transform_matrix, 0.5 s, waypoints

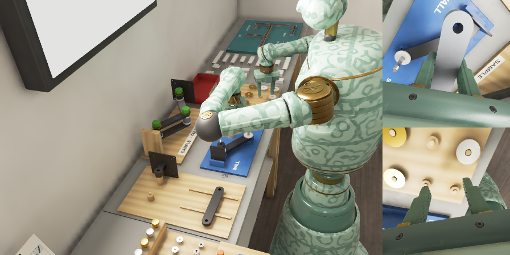R 351 -323 63, 0 0 -100, -87 -50 0, 51. L 386 96 152, 6 5 -100, 88 48 8, 32. Base. Camera -27 1202 1018, 38 -71 -59, -91 -41 -8
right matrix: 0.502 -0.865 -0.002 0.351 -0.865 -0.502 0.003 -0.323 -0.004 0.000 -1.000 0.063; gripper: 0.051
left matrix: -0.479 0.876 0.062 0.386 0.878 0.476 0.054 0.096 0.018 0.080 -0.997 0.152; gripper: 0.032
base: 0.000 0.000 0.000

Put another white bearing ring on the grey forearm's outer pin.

right matrix: 0.603 -0.798 -0.005 0.329 -0.798 -0.603 -0.003 -0.377 0.000 0.006 -1.000 0.056
left matrix: -0.602 0.795 0.079 0.374 0.799 0.598 0.061 -0.016 0.001 0.100 -0.995 0.147; gripper: 0.021
